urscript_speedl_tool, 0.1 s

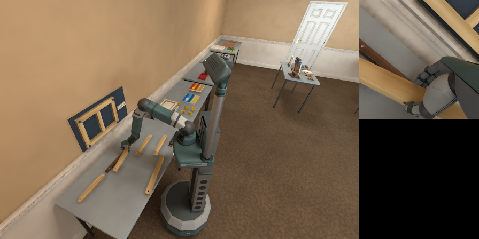R -448 1172 1035, -2 100 -5, -93 0 38, 36, tips 15 20 124, 22 71 125, 4 72 125. Base. Camera 1268, 3 61 79, 100 -4 0

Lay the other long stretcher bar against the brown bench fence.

speedl(in_tool([-0.007, 0.004, 0.128, 0.00, 0.00, 0.00]), a=5)
rq_move(199)
set_thumb([0.000, 0.000, 0.000])
set_index([0.000, 0.000, 0.000])
set_middle([0.000, 0.000, 0.000])
set_base([0.000, 0.000, 0.00])
